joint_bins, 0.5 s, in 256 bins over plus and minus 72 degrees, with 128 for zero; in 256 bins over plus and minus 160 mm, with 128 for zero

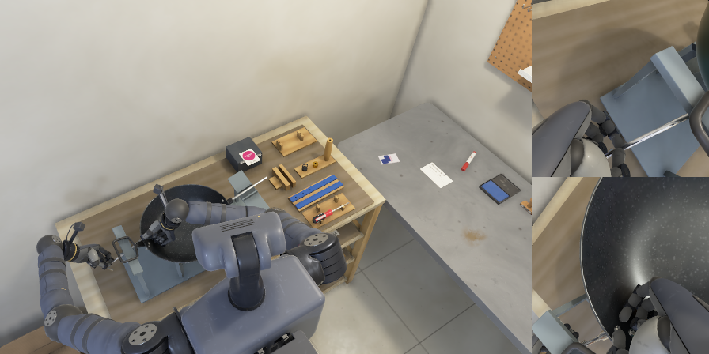R joints 50 9 -61 88 43 -77 145, 547 121 177, 11 86 -50, 30 -51 -80, 4, tips 17 33 106, 18 60 107, 7 44 74, -10 40 66, -21 39 60. L joints 56 34 -58 45 98 -83 2, 554 250 104, -69 -45 -57, -72 34 60, 0, tips 16 -39 105, 19 -53 107, 7 -45 63, -10 -43 56, -22 -41 51. Torso joints 774. Base. Camera -297 180 1478, 52 -33 -78, -51 -86 2

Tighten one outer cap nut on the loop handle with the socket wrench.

128 128 128 128 128 128 128 11 128 128 128 128 128 128 128 128 128 128 128 128 128 128 128 128 129 127 129 128 128 129 1 129 128 129 128 128 128 128 128 128 128 128 128 128 128 128 128 128 128 128
